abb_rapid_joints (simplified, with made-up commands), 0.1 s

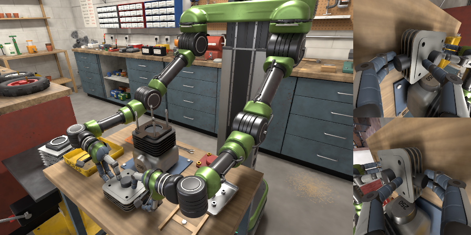R joints 10 50 36 83 -100 84, 724 -133 37, 0 70 -72, 0 -72 -70, 44, tips 0 -28 144, 12 33 146, -12 32 146. L joints -2 46 45 83 -88 91, 724 -10 42, 0 -68 -73, 0 -73 68, 53, tips 0 29 145, 12 -41 147, -12 -41 147. Torso joints 444. Base. Camera 1027 395 549, -70 -56 -44, -61 79 -4
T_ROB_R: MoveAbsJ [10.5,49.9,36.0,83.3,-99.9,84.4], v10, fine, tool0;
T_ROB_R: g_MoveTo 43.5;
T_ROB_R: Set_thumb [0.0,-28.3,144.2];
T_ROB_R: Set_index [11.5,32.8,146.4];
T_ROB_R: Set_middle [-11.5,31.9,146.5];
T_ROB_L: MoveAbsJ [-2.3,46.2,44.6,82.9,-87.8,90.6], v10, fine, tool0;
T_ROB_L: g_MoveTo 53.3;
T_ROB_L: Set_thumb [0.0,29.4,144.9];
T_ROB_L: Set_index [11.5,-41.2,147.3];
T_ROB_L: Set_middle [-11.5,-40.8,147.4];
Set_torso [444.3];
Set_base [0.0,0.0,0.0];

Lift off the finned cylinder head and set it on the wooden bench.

T_ROB_R: MoveAbsJ [10.2,49.5,38.0,81.4,-99.6,85.6], v80, fine, tool0;
T_ROB_R: g_MoveTo 28.2;
T_ROB_R: Set_thumb [0.0,-19.2,143.1];
T_ROB_R: Set_index [11.5,22.8,143.4];
T_ROB_R: Set_middle [-11.5,21.0,143.5];
T_ROB_L: MoveAbsJ [-1.8,46.1,45.5,82.1,-88.4,91.4], v50, fine, tool0;
T_ROB_L: g_MoveTo 52.2;
T_ROB_L: Set_thumb [0.0,33.9,145.4];
T_ROB_L: Set_index [11.5,-36.0,146.2];
T_ROB_L: Set_middle [-11.5,-35.4,146.4];
Set_base [0.1,-0.1,0.0];
